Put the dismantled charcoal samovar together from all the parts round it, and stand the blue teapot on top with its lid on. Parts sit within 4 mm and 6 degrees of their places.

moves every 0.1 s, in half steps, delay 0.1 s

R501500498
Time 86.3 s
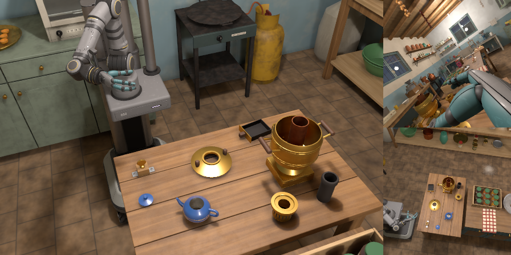C543 R442681508597512520521492403081t513490603i518589604m503590605e413652592

R501496498
R499484498e500484500
R498468499e500466500
R498450499e500452500
R501440498e501448504
R501438498e501450504
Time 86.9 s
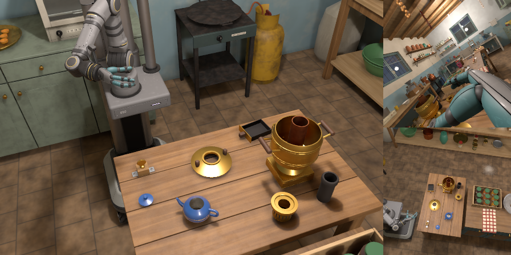C543 R442674508597512520521492403081t513490603i518589604m503590605e413645593

R501444498e499450502
R498448499e500450500
R499450498e500450500
R501452498e500450500
R501452498e500450500
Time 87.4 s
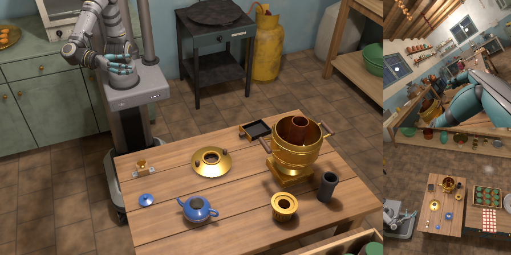C543 R442662508597512520521492403081t513490603i518589604m503590605e413634593

R501454498e501450498
R498464499e499450496
R499480498e499466496
hold
R501500498
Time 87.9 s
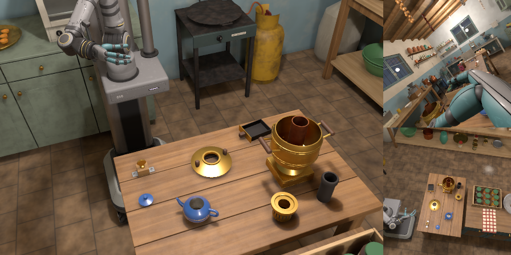C543 R442654508597512520521492403081t513490603i518589604m503590605e413625592

hold
hold
hold
R526498488498496508500t500501500i500499500
R554502477497492518500t500510503i500494502m500496501
R586512463494488530500t500502501i500499501m500498500
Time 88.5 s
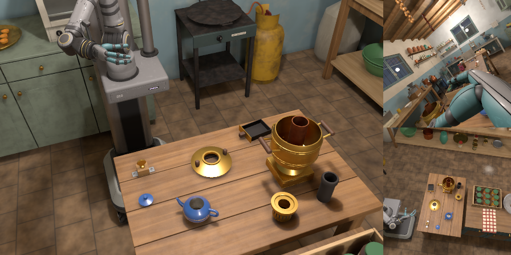C543 R444654507597514521523492403081t513491604i518588605m503590605e413625592

R602524457493486535500i500499500m500498500
R609538454490484539500
R609550456489482541500
R604564459487482540500
R599572460485484540500
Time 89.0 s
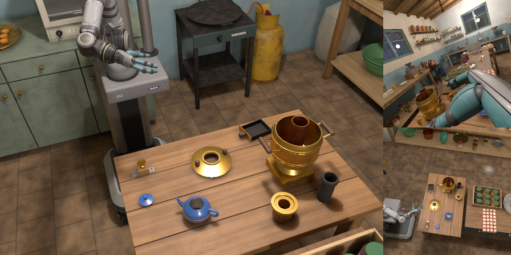C543 R466663498585542531537494407080t512492604i518583606m503587605e415626581

R593580462484484539500
R588586465484484539500i500504499
R583594468482484539500
R580598469482484539500
R574600472480484538500
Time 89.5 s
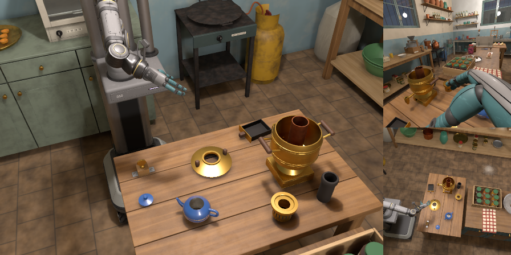C543 R486682491564568534550496414081t513492604i518586605m503587605e420631566

R569604475478484538500
R564608478476482535500
R559610478476482535500
R555612481476484535500
R550614484474484535500
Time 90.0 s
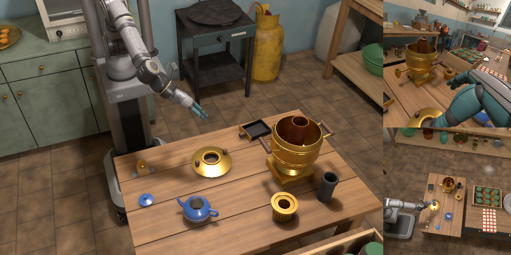C543 R500707485538588528563498422081t513492604i518586605m503587605e431639554

R545618487473484532500
R540620488473482532500
R534622490471484532500
R529618493471484530500
R520602495475486524500
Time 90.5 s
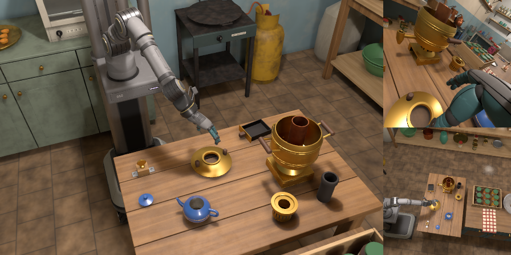C543 R509734482511599511573500431081t513492604i518587605m503587605e444652548

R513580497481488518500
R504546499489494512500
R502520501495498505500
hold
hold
